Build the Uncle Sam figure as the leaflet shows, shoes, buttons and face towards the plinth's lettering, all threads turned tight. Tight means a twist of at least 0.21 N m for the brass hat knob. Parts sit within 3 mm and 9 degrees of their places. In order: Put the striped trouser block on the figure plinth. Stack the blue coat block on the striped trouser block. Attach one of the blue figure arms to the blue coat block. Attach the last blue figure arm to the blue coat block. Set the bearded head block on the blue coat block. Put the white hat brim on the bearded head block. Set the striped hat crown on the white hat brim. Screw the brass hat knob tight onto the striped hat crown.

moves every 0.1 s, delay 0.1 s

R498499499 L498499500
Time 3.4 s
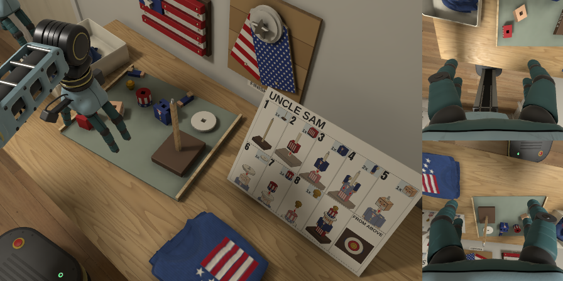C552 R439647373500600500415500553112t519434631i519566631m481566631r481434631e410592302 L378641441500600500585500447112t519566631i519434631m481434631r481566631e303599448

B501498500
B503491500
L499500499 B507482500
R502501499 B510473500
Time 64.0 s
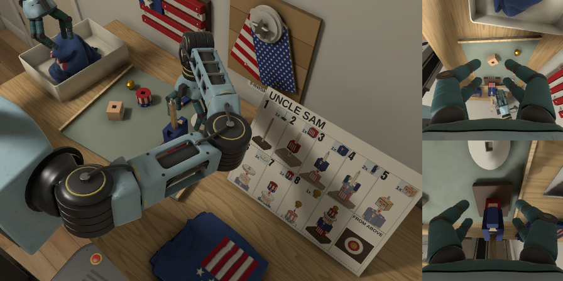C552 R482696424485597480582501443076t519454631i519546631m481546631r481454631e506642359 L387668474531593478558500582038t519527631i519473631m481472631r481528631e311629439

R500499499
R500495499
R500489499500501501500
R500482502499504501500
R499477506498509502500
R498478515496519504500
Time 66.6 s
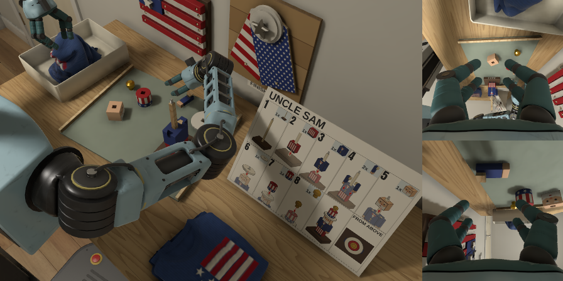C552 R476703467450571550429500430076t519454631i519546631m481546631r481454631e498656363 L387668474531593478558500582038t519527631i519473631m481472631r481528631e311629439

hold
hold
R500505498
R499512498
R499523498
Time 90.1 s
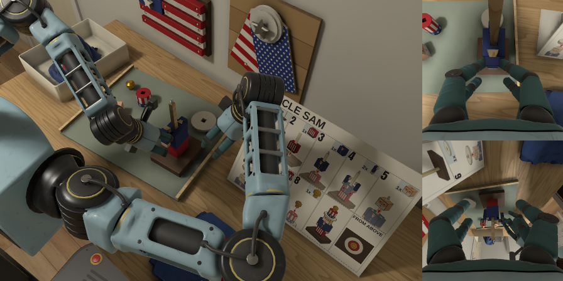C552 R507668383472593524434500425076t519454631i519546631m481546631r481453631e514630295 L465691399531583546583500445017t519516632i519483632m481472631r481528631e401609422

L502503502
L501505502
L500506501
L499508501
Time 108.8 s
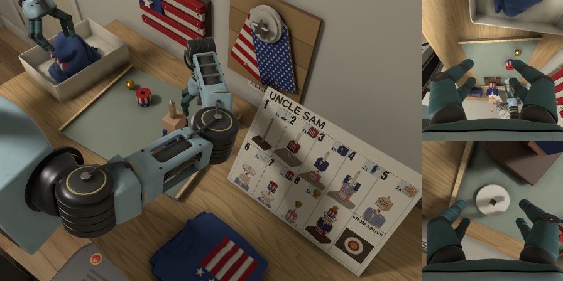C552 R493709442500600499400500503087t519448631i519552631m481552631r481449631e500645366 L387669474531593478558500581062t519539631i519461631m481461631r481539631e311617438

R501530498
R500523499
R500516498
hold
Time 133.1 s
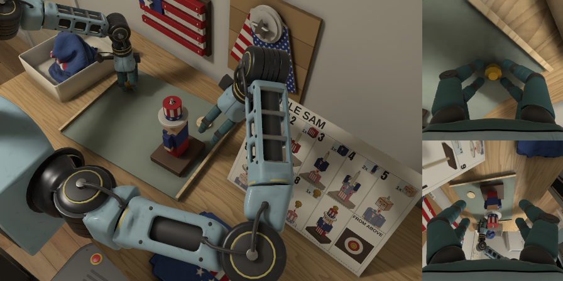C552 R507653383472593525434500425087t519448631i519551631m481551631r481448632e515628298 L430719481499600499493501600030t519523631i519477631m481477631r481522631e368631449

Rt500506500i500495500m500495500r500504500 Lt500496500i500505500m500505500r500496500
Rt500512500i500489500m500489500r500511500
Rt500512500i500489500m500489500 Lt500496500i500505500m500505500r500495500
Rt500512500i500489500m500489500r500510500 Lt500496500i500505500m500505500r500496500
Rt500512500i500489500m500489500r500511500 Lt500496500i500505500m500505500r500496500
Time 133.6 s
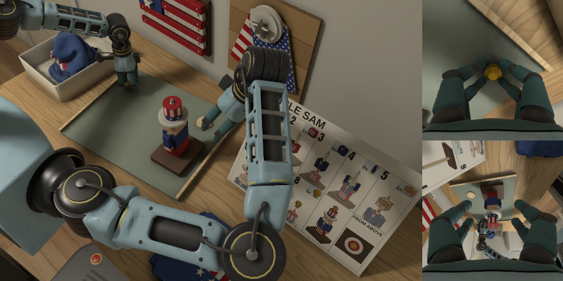C552 R507653383472593525434500425067t519460631i519542631m481542631r481457632e515628298 L430719481499600499493501600021t519519631i519482631m481482631r481518631e368631449

Rt500512500i500489500m500489500r500511500 Lt500496500i500505500m500505500r500496500
Rt500512500i500488500m500488500r500511500 Lt500496500i500505500m500505500r500496500
Rt500505500i500488500m500488500r500512500 Lt500496500i500505500m500505500r500496500
Rt500505500i500494500m500494500r500506500 Lt500496500m500504500r500496500
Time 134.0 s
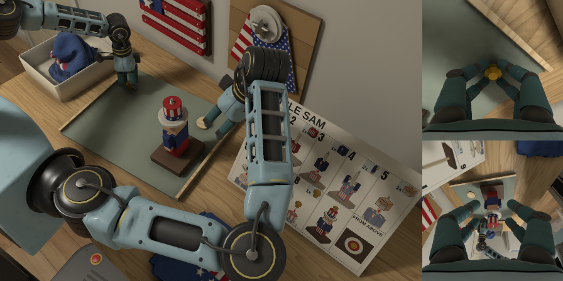C552 R507653383472593525434500425040t519474631i519530632m481530632r481469632e515628298 L430719481499600499493501600011t519514631i519487631m481487631r481514631e368631449

Ri500495499m500495499r500506499 Lt499500500i500502499m500502499r500499500
Rt500504499i500495498m500495498r500505498 Lt500491496i500516492m500516492r500485493
Rt500507498i500489497m500489497r500511497 Lt500482490i500529482m500528482r500472483
R498500500t500499500i500499500m500499500r500502500 Lt500479488i500531480m500530480r500469480
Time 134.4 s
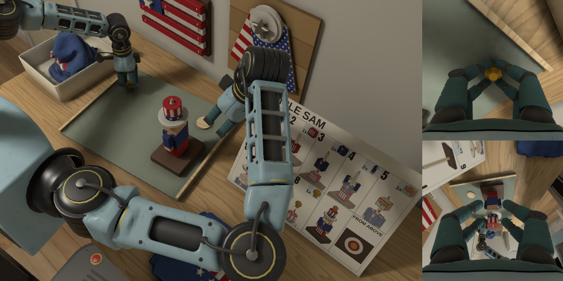C552 R507653383472593525434500425029t519478631i519523630m481523631r481476631e515628298 L430719481499600499493501600002t519511630i519492630m481493629r481510630e368631449

R496505502500499500500t500498501r500499501 L499495499t499482490m500527482r500472482
R493512505 L499489498i500526483m500525484
R488523510501497501500 L502479494500499500500i500526482m500525483r500472482
R484534515501497501500 L507470487500498500500
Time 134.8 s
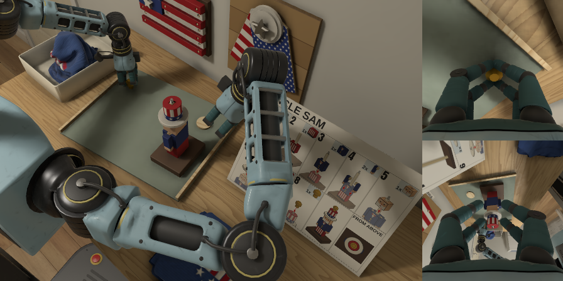C552 R506655384472593525434500425029t519477631i519522631m481522631r481478631e515629298 L430717481499600499493501600000t520507628i519495628m481496628r481508629e368631449

R480544521502496502500 L513460477500497500500
R477551524502495502500e506507515 L519453468500496500500
R476556524502495502500e506508518 L523449462500496500500
R477558523502495502500 L525447458500495500500
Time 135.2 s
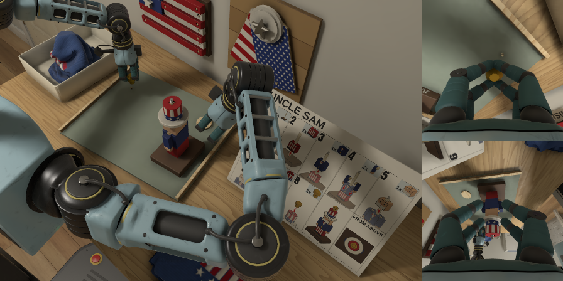C552 R500669391468592524438499422030t519477631i519523631m481522631r481477631e516631301 L434705474500600500490500599000t520507628i519495628m481496628r481508629e367624449

R479560520502496501500 L526447455500495500500t499485492i500525483m500524484r500473483
R482562517502496501500 L527446455500495500500
R484563515502497501500 L527446454499495500500
R485563513 L527445454499495500500
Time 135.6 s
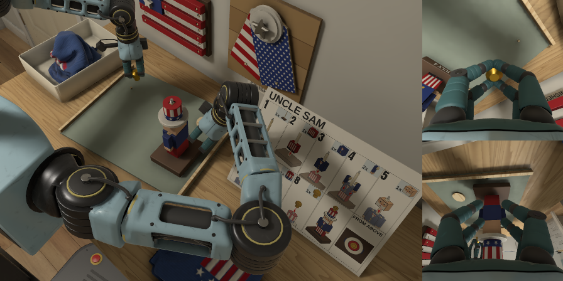C552 R494686397466591524442499419030t519477631i519523631m481523631r481477631e517634307 L442691463500600501485499599000t520507628i519495628m481496628r481508629e370614446

R486559511501498500500 L527446454499495500500
R487553510 L527446455500495500500
R488544508501499500500 L527447455499495500500
R490535507 L527449454499495500500
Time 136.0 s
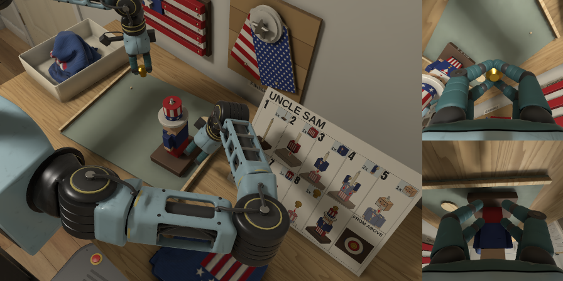C552 R490706401464590524444499417030t519477631i519523631m481523631r481477631e518640313 L452672447500600500479500598000t520507628i519495628m481496628r481508629e375606441

R492525504 L528455452499494500500e528480473
R494517503 L530463449500494499500
L533474445500493499500
R497504501 L534485443500493499500
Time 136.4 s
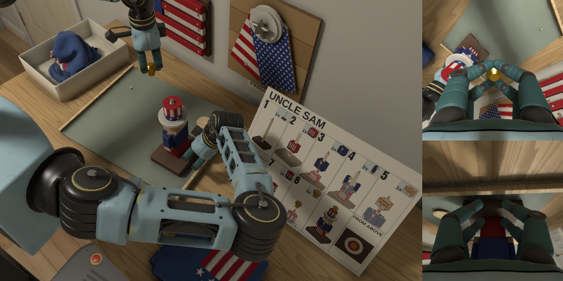C552 R488714403464590524444500417030t519477631i519523631m481523631r481477631e518644316 L460659434500600500474500596000t520507628i519495628m481496628r481508629e383599434

L532494447500494500500
L527501455500495500500
L519504468
L511505480499498499500
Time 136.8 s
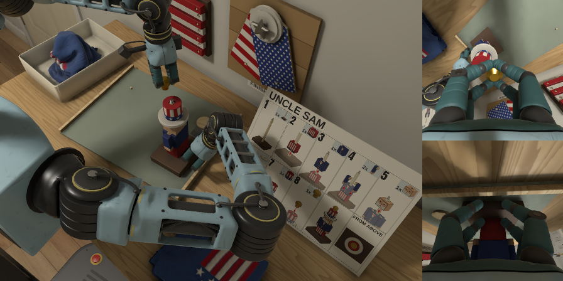C552 R488715403464590524444500417030t519477631i519523631m481523631r481477631e517644317 L472656416499600500467499594000t520507628i519495628m481496628r481508629e394598424

L504503490
hold
L499500498
hold
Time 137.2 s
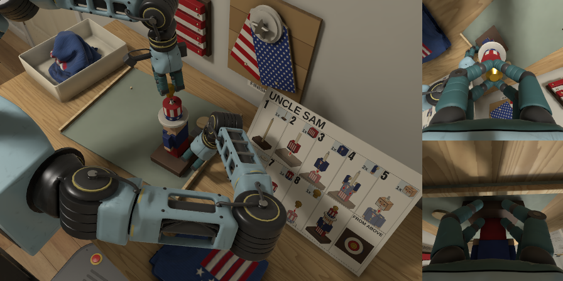C552 R487715403464590524444500417030t519477631i519523631m481523631r481477631e517644317 L474657413500600499465500594000t520507628i519495628m481496628r481508629e397599421

hold
hold
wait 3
R499503499
R499508499
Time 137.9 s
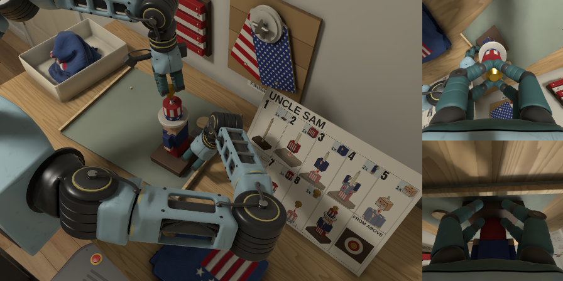C552 R488715403464590525444500417030t519477631i519523631m481523631r481477631e517644317 L474657412500600499466501594000t520507628i519495628m481496628r481508629e397599421

R500513498
R499515499
R499512499
R499511498
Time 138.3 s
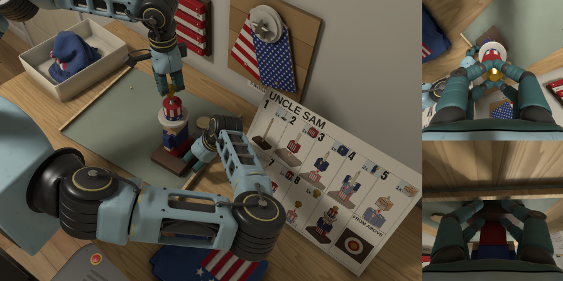C552 R488718403464590525444501417029t518478631i519523631m481523631r481477631e517645317 L474657412500600499466501594000t520507628i519495628m481496628r481508629e397599421

hold
Rt501499501i500501501
Rt501498501
hold
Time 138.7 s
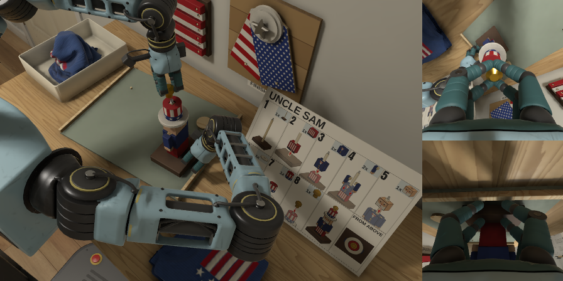C552 R488718403465590525444501417029t518478630i519523630m481523631r481477631e517645317 L473657412500600499465501594000t520507628i519495628m481496628r481508629e398599421

hold
R499510499m500501501 L502503499501500500500
R499509499 L504507498
R499508498t502497502i500501502 L505508498
R499507498 L503507499
R499506498 L502506500
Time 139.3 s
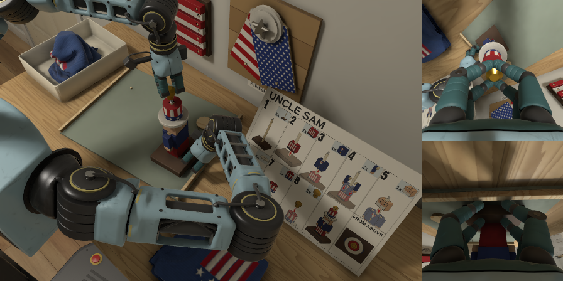C552 R488718403465590525444501417029t518478630i519523631m481523631r481477631e517645318 L474659412500600500466500594000t520507628i519495628m481496628r481508629e399600420

R499506498 L500505500
R499505498t502496502 L500505500
Ri500501500m500501500 L499505501500504500500
L499504501500523500500
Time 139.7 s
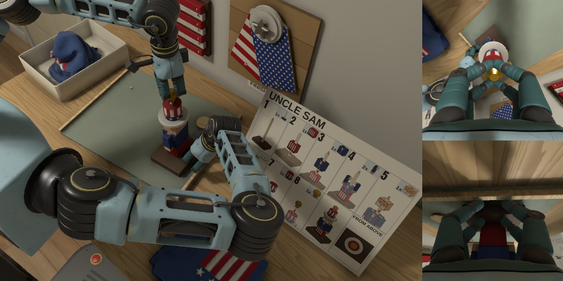C552 R488718403465590525444501417029t519478631i519523632m481523631r481477631e517645317 L475660412500600500466500594000t520507628i519495628m481496628r481508629e399601420

Rt501496501 L499502501500545500500
Rt501496501 L500501501500563501500
Rt501496501i500502500m500499500 L500501501500572501500t499486493i500525484m500523485r500474484
L500501500500576501500
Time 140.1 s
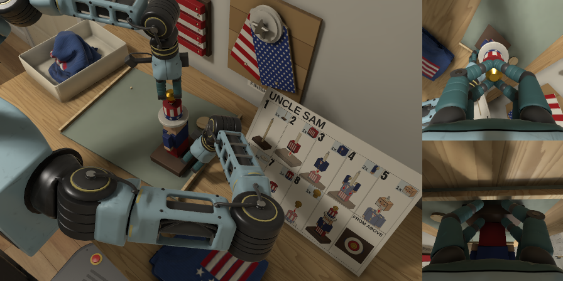C552 R487718403465590525444502417029t519477631i519522632m481524631r481477631e517645317 L475661412500600500501500600000t520507628i519495628m481496628r481508629e399603422

Rt501496501i500502499 L500501500500577500500
L500501500500578500500i500524484
L501501500500578500500i500524485m500522486r500475485
R500506498i500502500 L501501500500578500500
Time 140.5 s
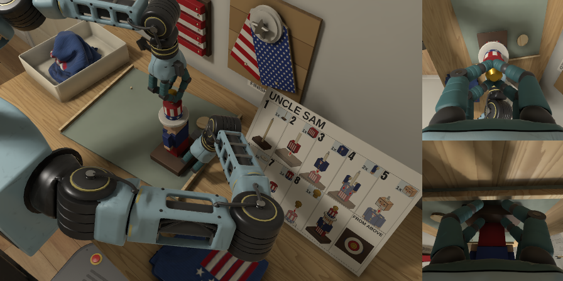C552 R487718403465590525444502417030t519477631i519523631m481523631r481477631e517645317 L474661412500600500574500567000t520507628i519495628m481496628r481508629e399606424

L501501500500577500500t499487494i500523486m500521487r500475486
L500501500500577500500
Rt500495501 L500501500500577500500
L500501499500578501500i500522487m500520488r500477487
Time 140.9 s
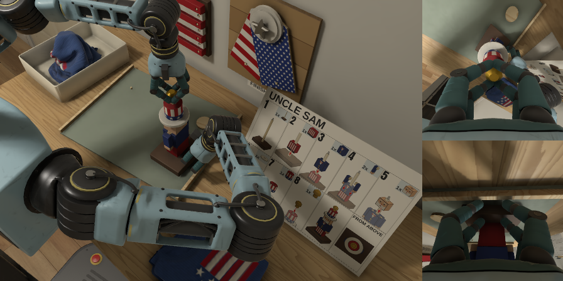C552 R487718403465590525444502417030t519477631i519523631m481523631r481477631e517645317 L474661412500600500600500490000t520506628i519495629m481496628r481508629e399609425

Rm500501500 L500501499500578501500t498489495i500521488m500519489r500478488
Ri500502501 L500501498500578500500i500520489m500518490r500479489
Rt501496501 L500501498500578500500t498490496i500519490m500517491r500480490
L500501498500578500500t499491495i500518490m500516491r500481490
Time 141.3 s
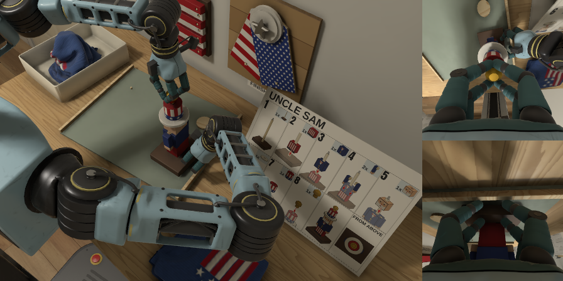C552 R487718403464590525444501417031t518477631i519523631m481523631r481477631e517645317 L474661413500600500559500420000t520506629i519494629m481496628r481508629e400611426

L500501498500578500500t499492496i500517491m500516492r500482491
L500501498500578501500i500516492m500514493r500484492
L500501498500578500500t499493497i500515493m500513494r500485493
L500501498500578500500t499494497i500514493m500512494r500486493
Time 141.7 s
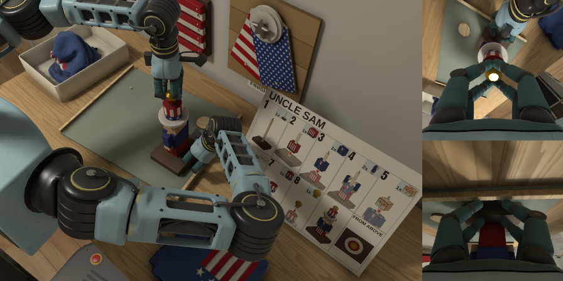C552 R487718403464590525444501417031t518477631i519523631m481523631r481477631e517645317 L474661412500600500480500402000t520506629i519494629m481495629r481508629e400614427

Ri500501501 L500501498500578500500t499494498i500513494r500486494
L500501498500578501500t499495498m500511495r500487494
L500501498500574501500i500512494m500510495
Rr500499500 L500501498500554500500i500511495m500509496r500488495
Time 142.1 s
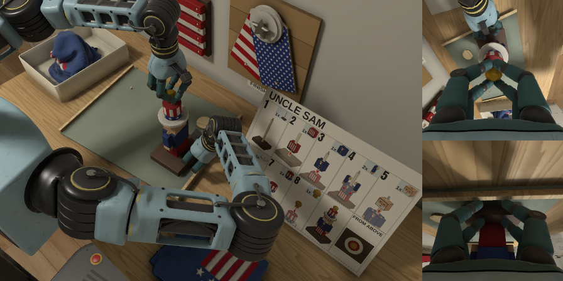C552 R487718403464590525444501417030t518477631i519523631m481523631r481477631e517645317 L474661413500600501414500449000t520507629i519494630m481495629r481508630e400615427

L500501498500532500500t499496499i500510496m500508497r500490496
Li500509496m500507497
Lt498497499i500508496r500491496
Li500507497m500505498r500492497
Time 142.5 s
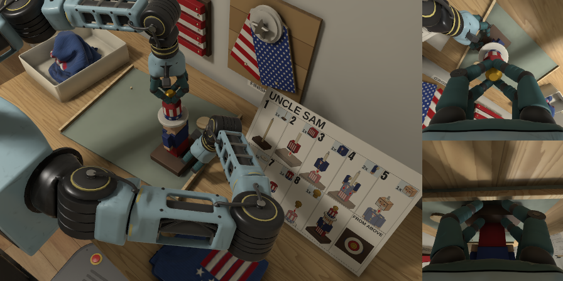C552 R487718403464590525444501417030t518477631i519523631m481523631r481477631e517645317 L474661412500600501400500494000t520507630i519493630m481495629r481509630e400616427

Lt499499500i500505498m500503499r500494498
L500500500i500504499m500502499r500495498
Rt502497501i500502500
hold
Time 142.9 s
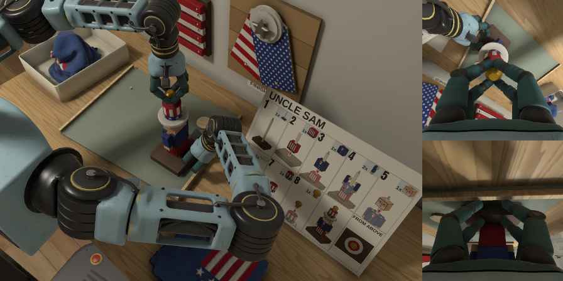C552 R487718403464590525444501417030t518477631i519523631m481523631r481477631e517645317 L474661413500600501400500495000t520507630i519493630m481495630r481509630e400616427

Lr500494498
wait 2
Ri500501500
hold
Rt501496501
Lt499500499i500503498m500501499r500496498
L500501498t499505501i500497500m500495501r500502500
L500502498t499509501i500491500m500490501r500508500
Lt499510502i500489501m500488502r500509501
Lt499510501i500489501m500489501r500509501
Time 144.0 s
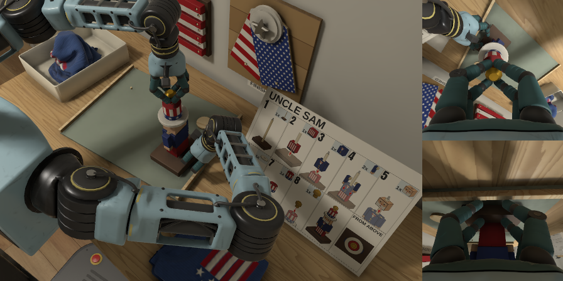C552 R487718403464590525444501417031t519477631i519523631m481523631r481477631e517645317 L475661412500600501400500495003t520510630i519491630m481491630r481510630e400616427

Lt499504501i500494501r500507501
Lt499501500i500498500m500498500
R500506498 Lr500501500
Rt500497502 L500500500500485500500r500499500
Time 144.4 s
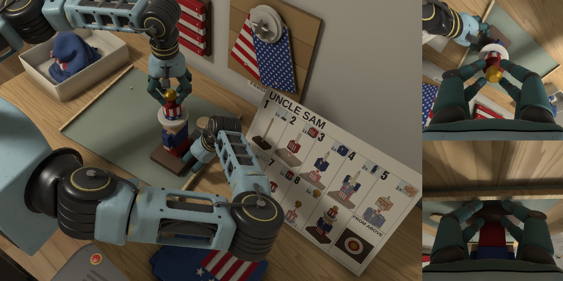C552 R487718403464590525444501417031t519477631i519523631m481523631r481477631e517645317 L475662412500600501400500495021t518519632i519481631m481481631r481520631e400616427

L500500500500461500500r500498500
Ri500501501 L500500500500439500500
L500500500500426500500
L500500500500421499500
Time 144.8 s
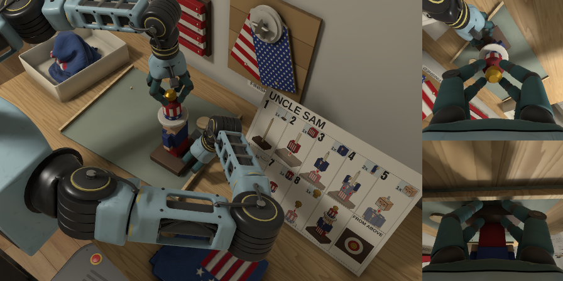C552 R487718403464590525444501417031t518476632i519523631m481523631r481477631e517645317 L475662412500600501406500465020t518518631i519482631m481481631r481519631e401616427

Rt501498500 L500500499500419499500
R501506499t501499500r500501500 L499500500500419499500
L499500500500419500500
Rt501499500 L499499500500419500500
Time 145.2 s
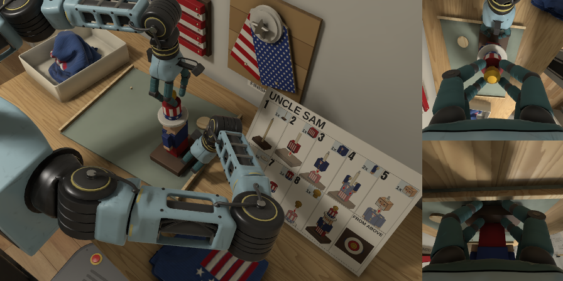C552 R487718403464590525444500417032t518476632i519523632m481523631r481477631e517645317 L475662412500600500465500406020t518518631i519482631m481482631r481518631e400615427

Rt501499499i500500499 L500499499500418500500
L500500500500418500500
Rt502499499 L500500500500418499500
L500500500500418499500
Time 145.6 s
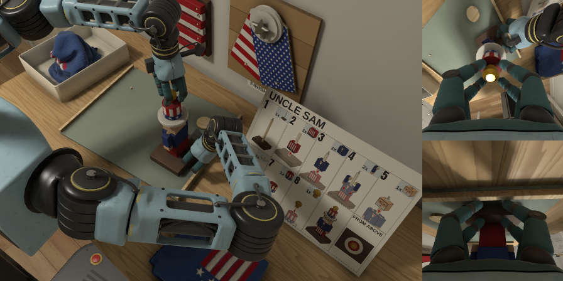C552 R487718403463590525444500417031t518476631i519524631m481523631r481477631e517645317 L475661412500600500550500413020t518518631i519482631m481482631r481518631e400613426

Rm500500501 L500500500500419500500
Rt500502500i500496499m500496500r500504499 L499500499500419500500
Rt500506499i500490498m500491498r500510498 L500500500500419500500e499490496
Rt500510497i500484495m500485495r500516495 L500500500500418500500
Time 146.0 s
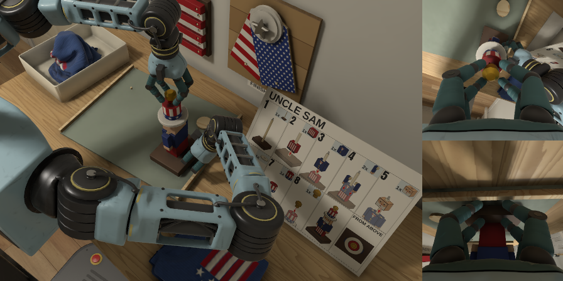C552 R487718403463589525444500417031t519476631i519524631m481523631r481477631e517645317 L475662412500600500599500483020t518518631i519482631m481482631r481518631e400611426

Ri500486496 L500500500500418500500
R501506499t500506499i500493498m500489498r500505499 L500500500500418500500
Rt500501501i500501501m500499501r500496502 L499500500500418500500
R501504497t501498502i500504502m500505503r500493503 L499499499500419500500
